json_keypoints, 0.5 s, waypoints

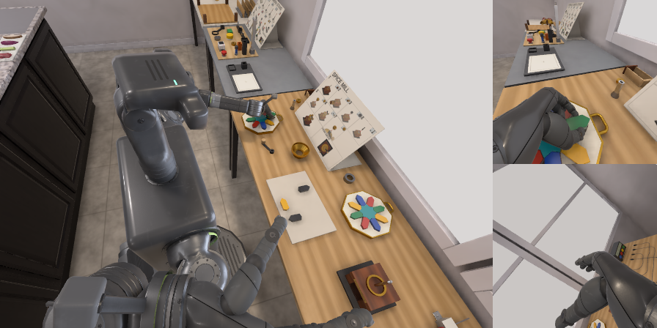R 142 -295 1437, 97 26 3, 26 -97 -2, 96, tips 15 -12 123, 21 106 124, 4 106 125, -13 107 122, -28 104 102. L 565 484 869, 61 -10 -79, -16 -99 0, 11, tips 15 -29 124, 16 -65 125, 7 -45 63, -10 -42 56, -22 -42 51. Base. Camera 41 -303 1695, 27 51 -82, 92 -38 6
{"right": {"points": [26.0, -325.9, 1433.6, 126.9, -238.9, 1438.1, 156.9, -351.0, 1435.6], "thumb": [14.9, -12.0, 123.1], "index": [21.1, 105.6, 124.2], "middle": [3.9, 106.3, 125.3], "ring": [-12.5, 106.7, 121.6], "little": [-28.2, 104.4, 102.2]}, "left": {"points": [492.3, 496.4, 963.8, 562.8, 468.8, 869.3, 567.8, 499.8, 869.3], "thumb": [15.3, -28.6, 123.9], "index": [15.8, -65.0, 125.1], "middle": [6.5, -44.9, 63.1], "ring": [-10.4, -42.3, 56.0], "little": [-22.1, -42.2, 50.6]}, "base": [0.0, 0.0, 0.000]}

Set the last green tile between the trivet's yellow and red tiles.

{"right": {"points": [25.7, -326.8, 1434.5, 126.6, -239.9, 1438.2, 156.5, -351.9, 1435.1]}, "left": {"points": [492.0, 496.6, 960.6, 563.5, 475.2, 866.1, 566.7, 494.9, 866.1], "thumb": [16.3, -40.6, 120.8], "index": [17.3, -53.2, 121.8], "middle": [6.5, -44.5, 63.2], "ring": [-10.6, -42.5, 55.9], "little": [-21.6, -41.7, 50.8]}, "base": [0.3, -0.3, 0.000]}
